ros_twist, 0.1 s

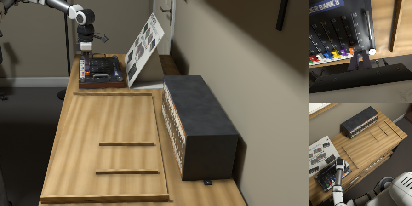R 596 205 891, -1 0 -100, 18 -98 0, 12. Base. Camera 874 -1287 1462, 2 89 -45, 100 0 5

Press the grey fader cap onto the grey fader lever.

twist: {linear: {x: 0.001, y: 0.004, z: -0.060}, angular: {x: 0.00, y: 0.00, z: 0.00}}
gripper: {position: 0.000}
cmd_vel: {linear: {x: 0.000, y: 0.000}, angular: {z: 0.00}}
